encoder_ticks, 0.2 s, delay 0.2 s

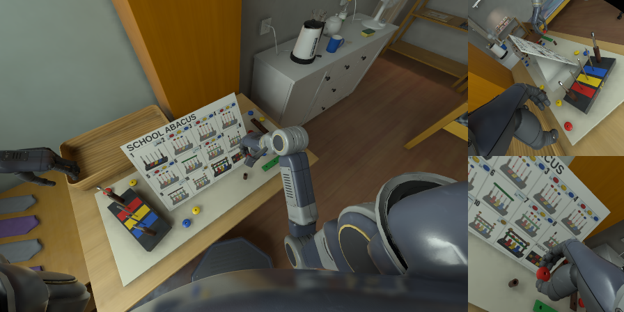R joints 1 7 -4 119 14 -90 -18, 428 -136 146, 1 0 -100, 91 42 1, 23, tips 15 27 124, 24 64 126, 6 65 125, -11 43 56, -22 42 51. L joints 70 60 -45 65 80 -113 -87, 422 455 211, 0 0 -100, -26 97 0, 46, tips 15 -16 124, 24 -77 125, 6 -77 125, -10 -40 66, -22 -39 60. Torso joints 622. Base. Head -11 57. Camera 102 -11 689, 53 -11 -84, -20 -98 0
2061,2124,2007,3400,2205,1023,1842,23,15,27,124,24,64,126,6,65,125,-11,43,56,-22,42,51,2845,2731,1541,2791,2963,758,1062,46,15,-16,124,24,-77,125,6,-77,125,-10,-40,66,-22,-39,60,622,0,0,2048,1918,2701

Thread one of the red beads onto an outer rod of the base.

2060,2125,2006,3399,2204,1023,1844,8,16,38,121,23,59,124,6,58,123,-11,43,55,-21,41,51,2845,2731,1541,2788,2963,759,1060,46,15,-17,124,24,-77,125,6,-77,125,-10,-39,66,-21,-38,60,622,1,1,2045,1916,2701
